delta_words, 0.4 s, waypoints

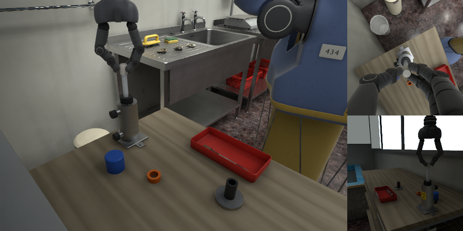R -145 209 636, 0 100 0, 96 -1 26, 11, tips 0 -17 176, 15 16 178, -15 17 178. Base. Camera 474, 1 51 86, 100 -2 0

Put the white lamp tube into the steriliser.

R left 1 down 59 tipaway 0 close 11t500507497i500494498m500492497 B500500500
